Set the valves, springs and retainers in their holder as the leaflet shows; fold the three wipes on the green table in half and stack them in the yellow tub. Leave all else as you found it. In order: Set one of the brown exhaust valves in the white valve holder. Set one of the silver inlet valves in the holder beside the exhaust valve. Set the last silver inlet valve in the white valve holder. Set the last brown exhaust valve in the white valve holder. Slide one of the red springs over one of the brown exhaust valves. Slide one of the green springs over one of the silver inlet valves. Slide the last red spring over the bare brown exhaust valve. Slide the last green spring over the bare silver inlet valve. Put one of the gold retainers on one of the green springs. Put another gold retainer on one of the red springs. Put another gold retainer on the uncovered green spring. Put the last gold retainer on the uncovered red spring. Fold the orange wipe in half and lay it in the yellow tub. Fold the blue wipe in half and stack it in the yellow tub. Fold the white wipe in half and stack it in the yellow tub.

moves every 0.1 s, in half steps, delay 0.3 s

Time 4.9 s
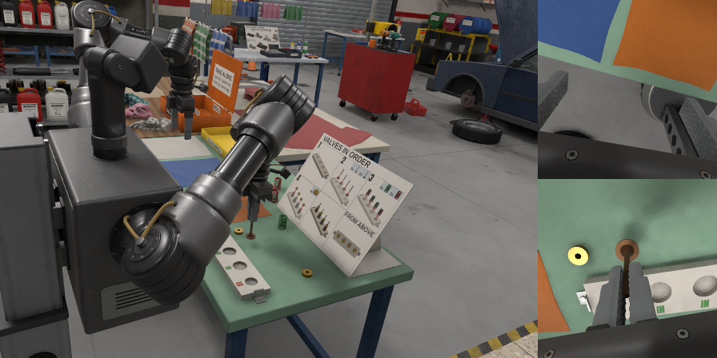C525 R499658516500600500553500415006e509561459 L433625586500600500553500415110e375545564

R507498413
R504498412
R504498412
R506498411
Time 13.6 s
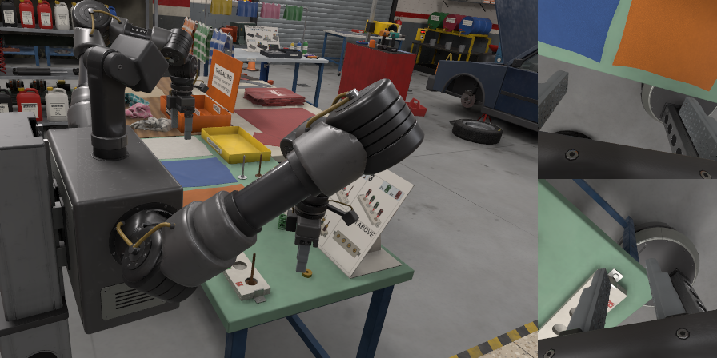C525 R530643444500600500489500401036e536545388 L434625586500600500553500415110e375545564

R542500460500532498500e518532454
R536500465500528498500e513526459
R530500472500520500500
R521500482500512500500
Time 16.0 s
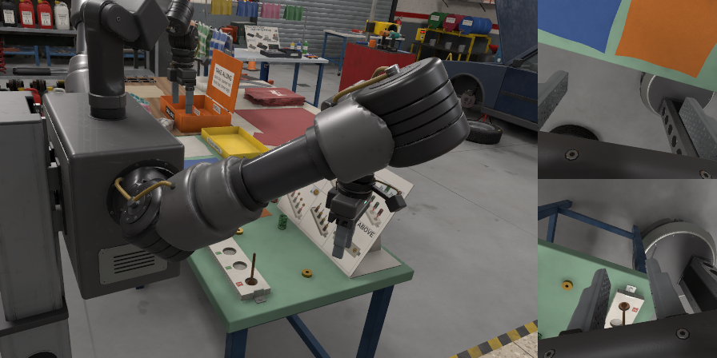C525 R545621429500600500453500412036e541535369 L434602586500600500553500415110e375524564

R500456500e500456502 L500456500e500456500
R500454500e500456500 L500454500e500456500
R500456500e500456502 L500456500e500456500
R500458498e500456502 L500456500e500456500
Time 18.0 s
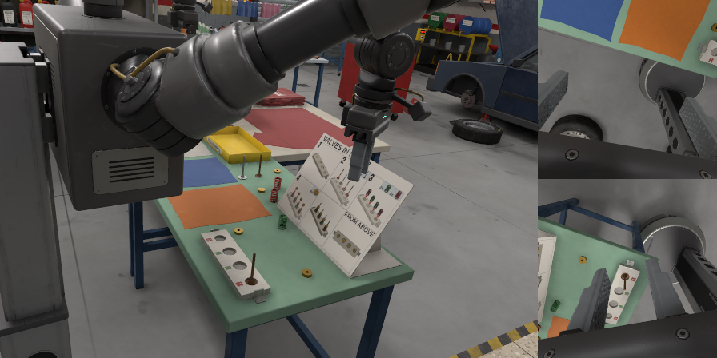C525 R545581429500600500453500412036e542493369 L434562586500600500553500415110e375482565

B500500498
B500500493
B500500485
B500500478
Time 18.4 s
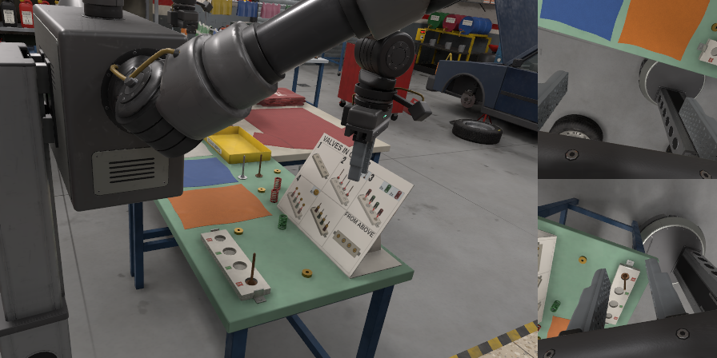C525 R545581429500600500453500412036e541493369 L434562585500600500553500415110e375482564

L504498497 B500500471
B500500464
R500500498 B500500458
R500500498 B500500452
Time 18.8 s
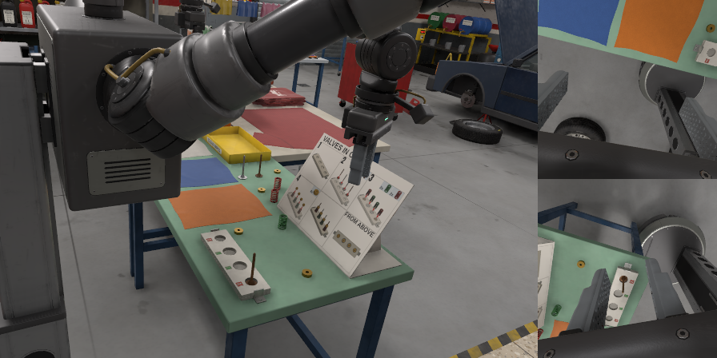C525 R544581423500600500449500414036e539493365 L441562585500600500549500413110e379482566

B500500447
B500500441
R499500496 B500500437
L502498500 B500500431
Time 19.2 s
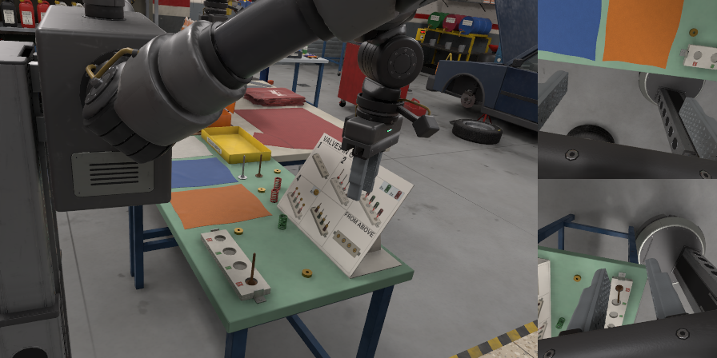C525 R542581407500600500438500421036e530493351 L460562580500600500537500407110e395482569

B500500426
L502500498 B500500423
B500500420
B500500417
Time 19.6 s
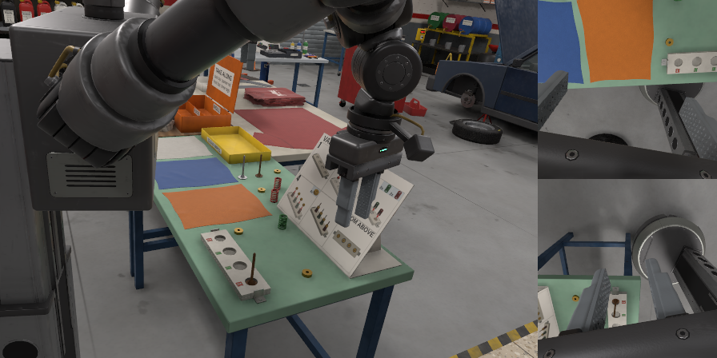C525 R534581384500600500424500434036e512493331 L487562570500600500519500402110e421482571

B500500416
B500500415
B500500415
B500500413
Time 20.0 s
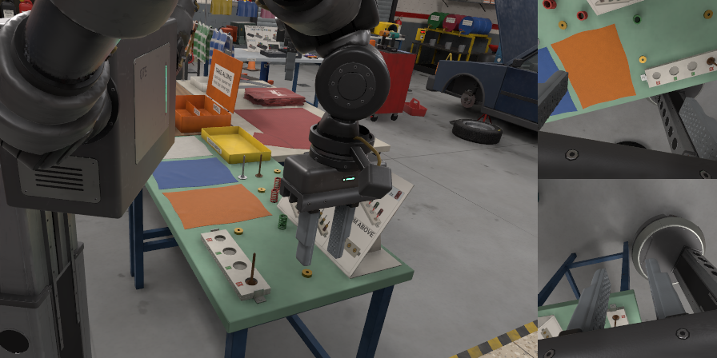C525 R518581357500600500411500454036e485493312 L517562549500600500495500400110e453482567

B500500414
B500500413
B500500415
B500500418
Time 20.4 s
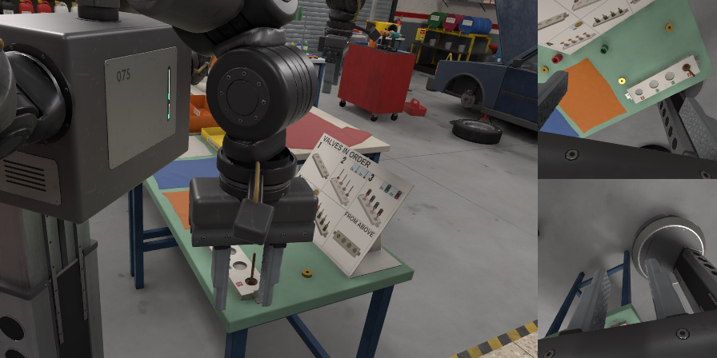C525 R496581334500600500402500478036e452493299 L543562520500600500470500405110e484482554

B500500420
B500500424
B500500427
B500500431
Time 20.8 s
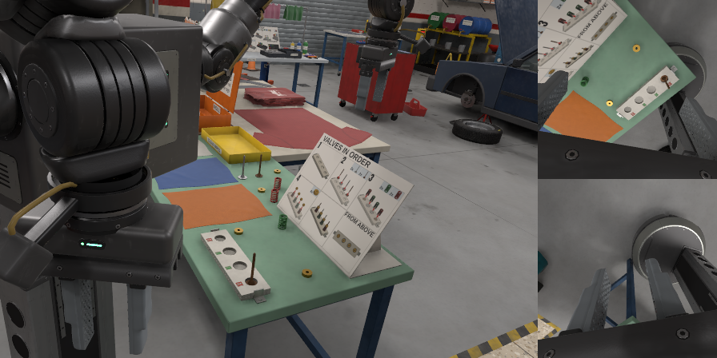C525 R468581318500600500400500503036e417493294 L560562486500600500448500415110e512482533

B500500435
B500500440
B500500445
L498498502 B500500453
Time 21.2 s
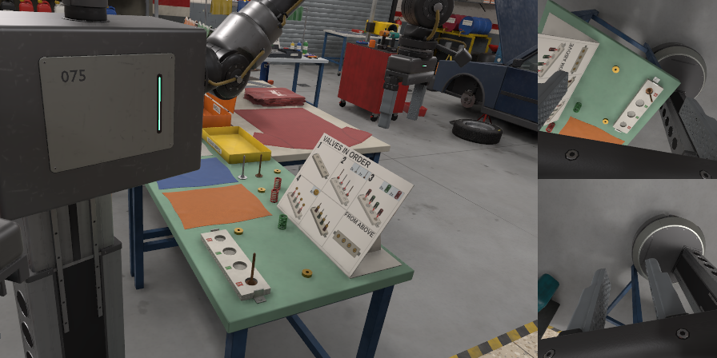C525 R442581310500600500403500524036e386493298 L567562455500600500431500428110e531482510

R502498502 B500500458
L501500504 B500500463
B500500470
B500500477
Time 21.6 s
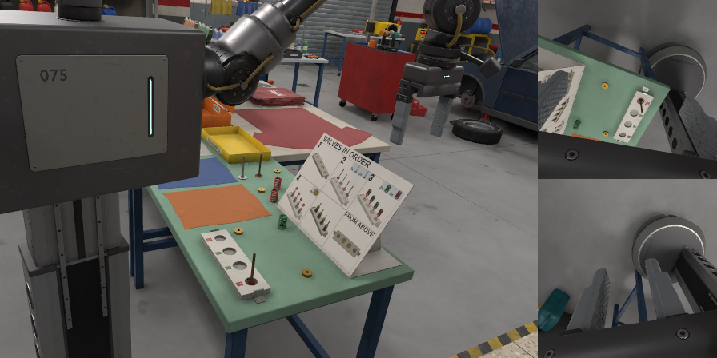C525 R422581307500600500408500539036e364493305 L568562432500600500420500440110e541482491

B500500485
R502500502 L501500504 B500500491
B498500497
B489500500
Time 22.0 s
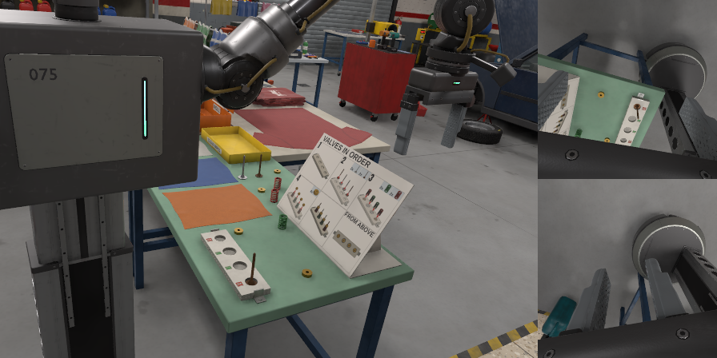C525 R412581308500600500411500546036e353493310 L568562419500600500416500446110e546482479

B476500501
B463500501
B452500500
B444500500
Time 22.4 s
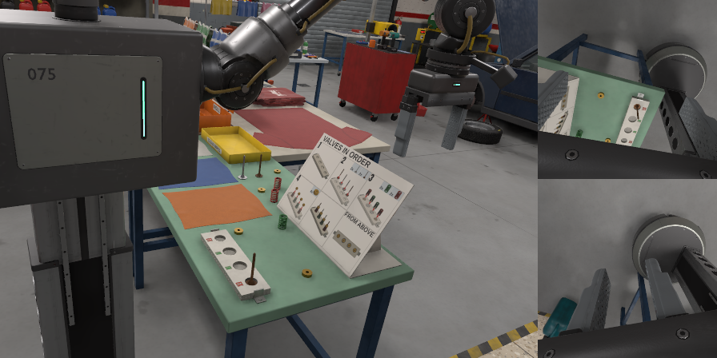C525 R410581309500600500412500547036e350493313 L567563420500600501415500447110e546482479

B439500500
B436500500
L503502495 B435500500
B439500500
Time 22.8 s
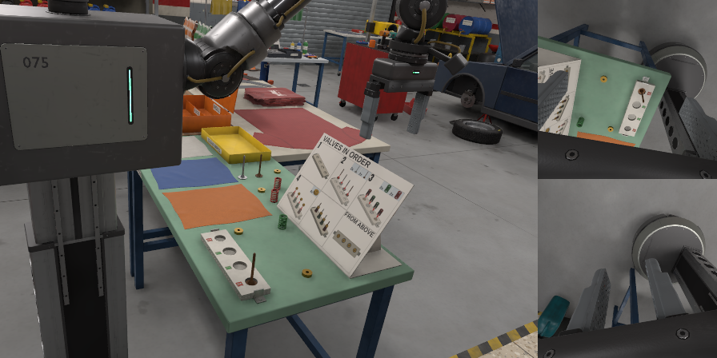C525 R398580328500600500412500547036e340493329 L555562439500600500415500447110e536482495

B445500500
B454500500
B464500500
B477500500
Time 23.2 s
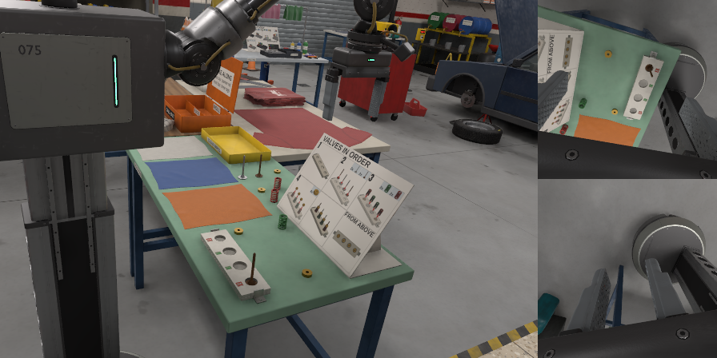C525 R384580351500600500412500547036e326493352 L541562462500600500415500447110e522482518

hold
B499500505
B501500515
B500500527
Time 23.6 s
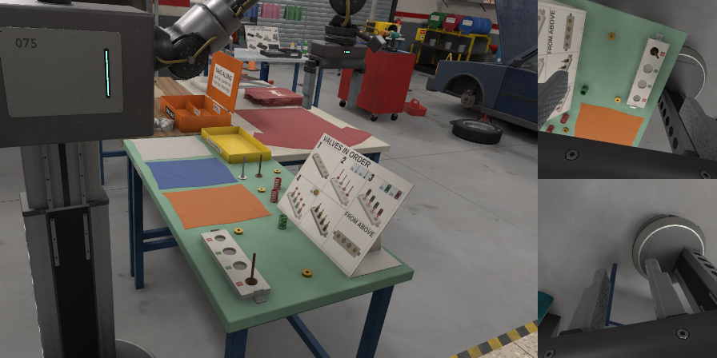C525 R377580363501600500412501547036e318493365 L533562474500600500415500447110e513482531

R501498504 L499498508 B500500538
B500500547
B500500556
R504500499 B500500564
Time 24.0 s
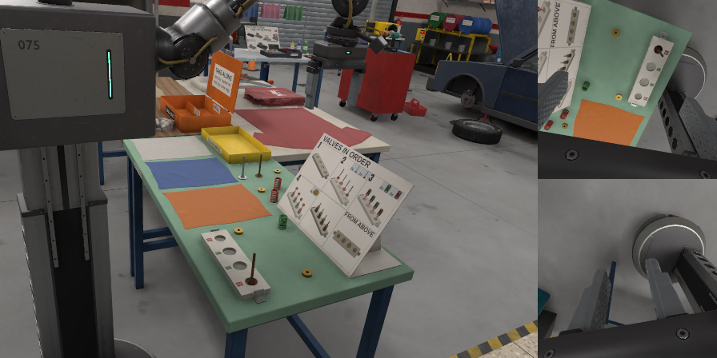C525 R384581361500600500409500542036e322493363 L535562480500600501418500443110e511482537

L502502498 B500500570
B500500576
L499500504 B500500580
B500500580
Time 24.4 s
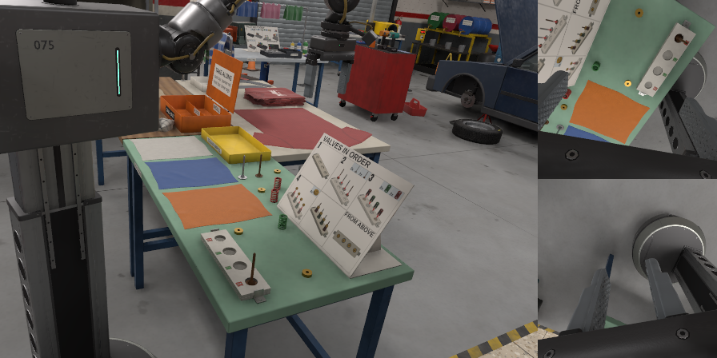C525 R406581364500600500404500526036e343493355 L534562507500600500429500430110e502482556

B500500581
B500500581
B500500578
B500500575
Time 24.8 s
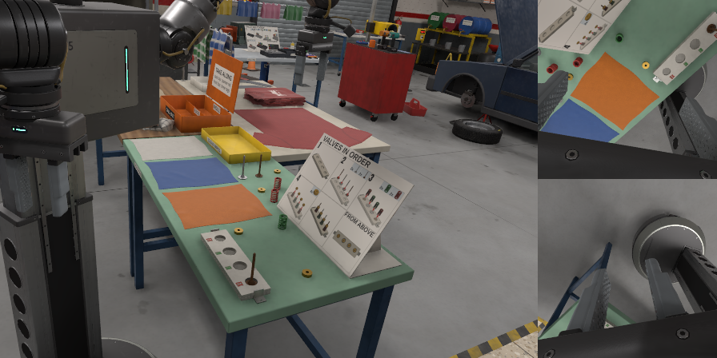C525 R435581373500600500400500503036e375493349 L526562542500600500447500415110e484483582

B500500570
B500500561
B500500554
R498500498 L499498496 B500500544
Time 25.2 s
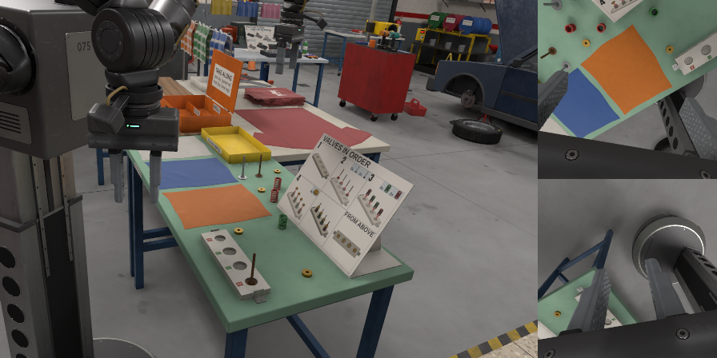C525 R460581387500600500402500480036e408493351 L510562572500600500468500405110e459483603

B500500534
L501498496 B500500524
R499500496 B500500513
L502500498
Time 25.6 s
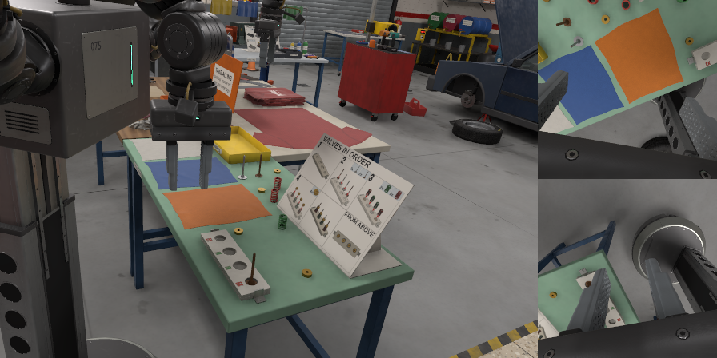C525 R474580400500600500406500466036e430493357 L496562590500600500482500402110e440483613

hold
hold
R498500498
hold
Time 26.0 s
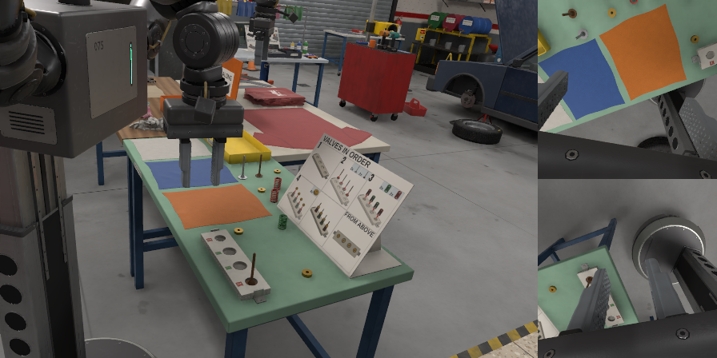C525 R477580403500600500407500463036e436493359 L493562594500600500486500401110e434482616

L500500500
hold
hold
hold
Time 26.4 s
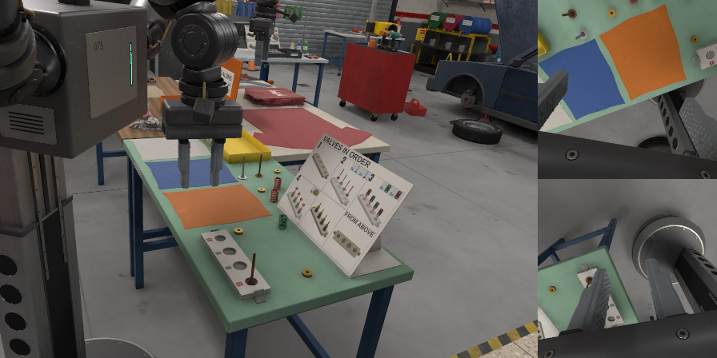C525 R477581402500600500407500463036e436493359 L493562594500600500486500401110e434482616

L498500502
L498500511500500498500
L498502523499498496500
L496502533499498494500e479508516
L492506544499498494500e471510518
L489508553499498492500e464516523
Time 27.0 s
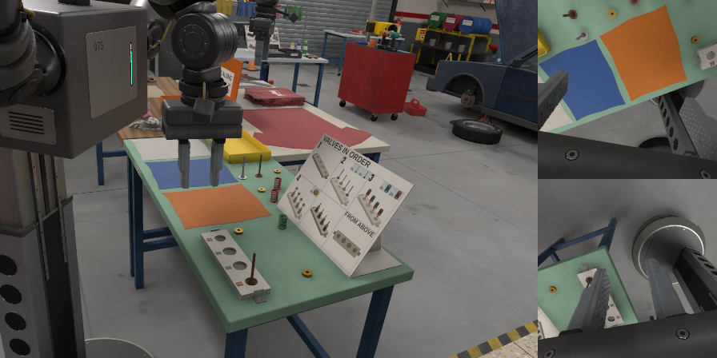C525 R477581402500600500407500463036e436493359 L493562595501600500486500401110e434483616

L487514561497496492500e459524530
L484518570497498492500e455528535
L479526577498498490500e452536537
L475536578498498490500e450544540
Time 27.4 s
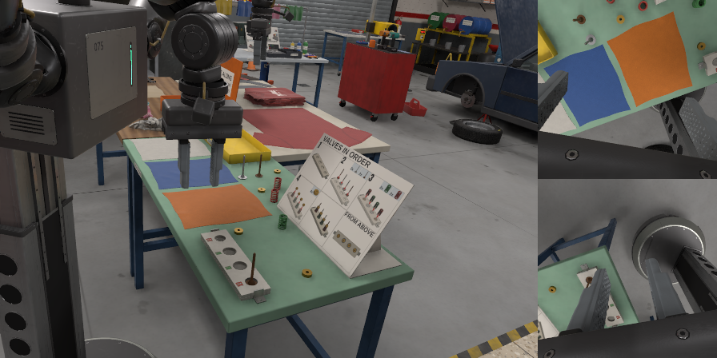C525 R477581402500600500407500463036e436493359 L492564604505600498487499401110e428485620

L471548576497500492500e451552542
L469556573497502492500
L469566567497504494500
L470578560497508496500e464570539
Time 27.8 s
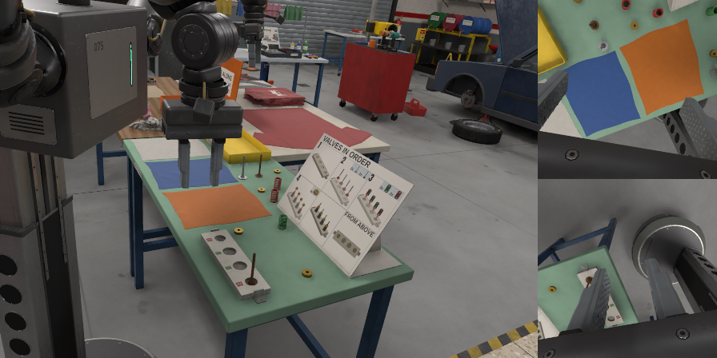C525 R477581402500600500407500463036e436493359 L487570620512599496489497401110e418493628

L473590552497510496500e472580538
L477596539497514496500e478584535
L479602528498518498500e489582528
L483602517498520500500e500580524
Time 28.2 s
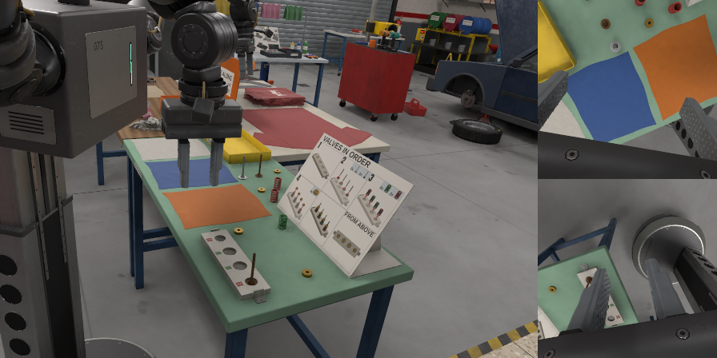C525 R477580402500600500407500463036e436493359 L481584633516598492484494401110e410506636

L489604506498524502500e510580521
L495600497501528504500e519576517
L500596490503530504500e525574514
L505588485505532503500e532564508
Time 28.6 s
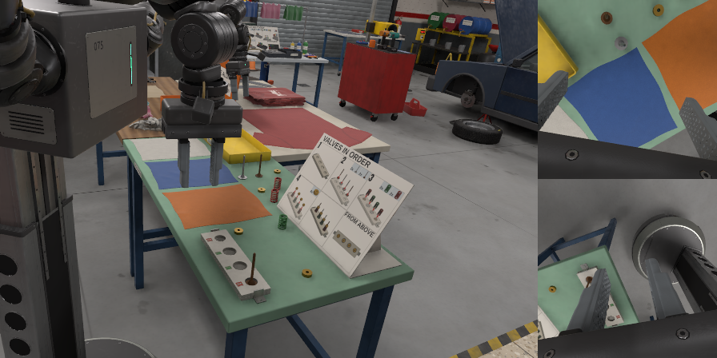C525 R477580403500600500407500463036e436493359 L477606638515598487471492405110e407523643

L509578482505534503500e536558506
L509572482507534505500e541550503
L516560485509534503500e543538500
L514554487509534503500e542532498
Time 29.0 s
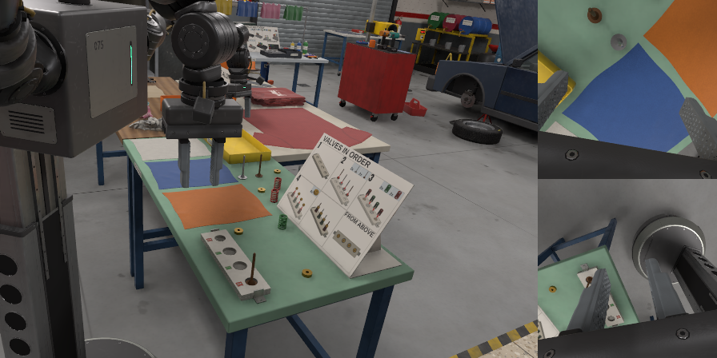C525 R477581403500600500407500463036e436493359 L478625636510599486451492413110e412538646

L514542489509532503500e540524497
L515532493511528502500e540516495
L514526497511526502500e538512495
L512520500511524502500e531510494
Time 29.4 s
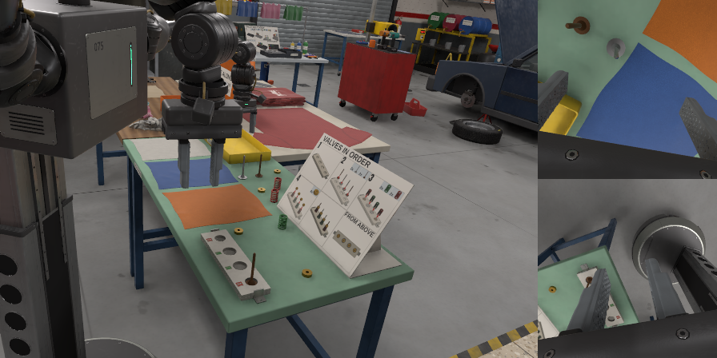C525 R477581402500600500407500463036e436493359 L481638633504599489431495428110e420547645

L513516502509520503500
L511510502507516503500
L507506503506512501500
L504504501504508501500
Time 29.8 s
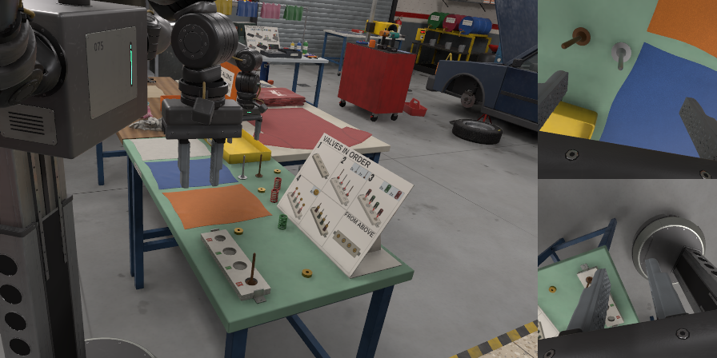C525 R477581402500600500407500463036e436493359 L483643633501600496419499442110e427550644

L502502500502504500500
L500500500
hold
hold
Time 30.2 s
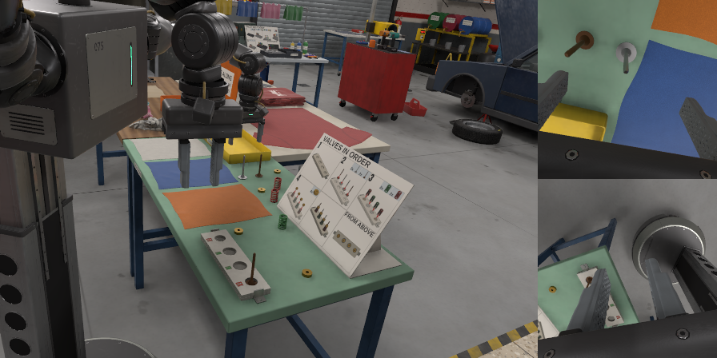C525 R477581402500600500407500463036e436493359 L485644633500600500415500448110e431550644

hold
L500504500500500500489
L500510500500500500468
L502514500
L502518500500500500460
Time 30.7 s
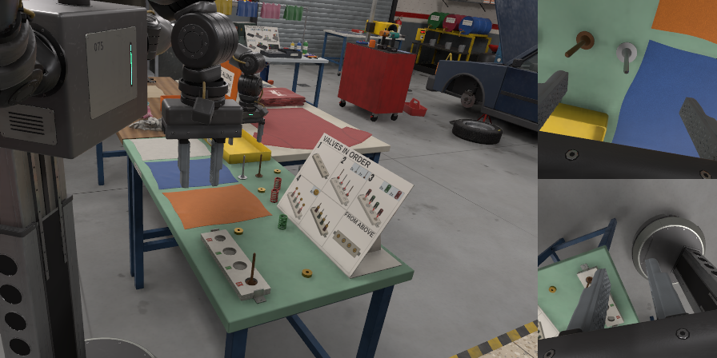C525 R477581402500600500407500463036e436493359 L485644633500600500414500448110e431550644

L500520500500500500466
L500520500500500500460
L500518500
L502520500500500500484
